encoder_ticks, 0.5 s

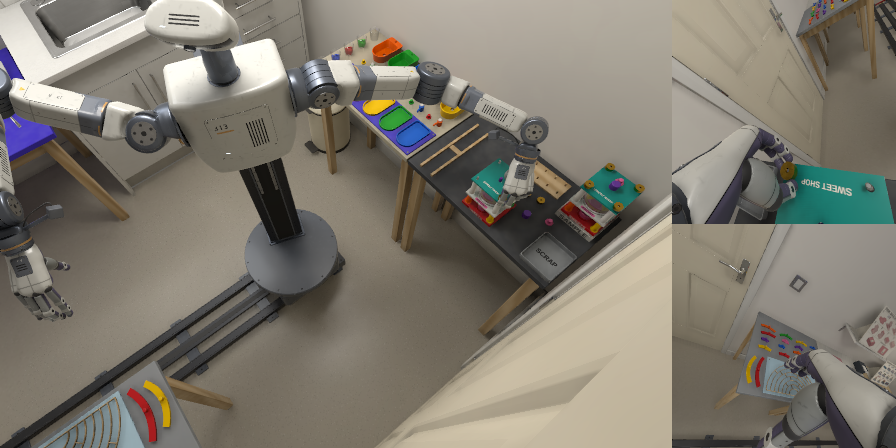R joints 41 123 -41 119 109 -46 8, 391 -487 405, 0 0 -100, 100 0 0, 96, tips 15 -12 123, 21 106 124, 4 106 125, -13 107 122, -28 104 102. L joints -8 72 16 55 107 -76 -78, 392 691 163, 0 0 -100, -83 56 0, 22, tips 15 -27 124, 24 -66 126, 6 -63 125, -10 -42 56, -22 -42 51. Torso joints 790. Base. Camera 891 59 1276, -46 9 -88, 30 95 -6
2517,3445,1585,3406,3285,1523,2142,96,15,-12,123,21,106,124,4,106,125,-13,107,122,-28,104,102,1959,2866,2228,2672,3268,1182,1160,22,15,-27,124,24,-66,126,6,-63,125,-10,-42,56,-22,-42,51,790,0,0,2048

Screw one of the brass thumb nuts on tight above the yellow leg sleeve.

2516,3445,1587,3405,3285,1522,2142,96,15,-12,123,21,106,124,4,106,125,-13,107,122,-28,104,102,1675,2762,2510,2976,2932,1413,1847,32,15,-23,124,24,-71,125,6,-71,125,-10,-41,63,-21,-39,57,790,0,0,2048
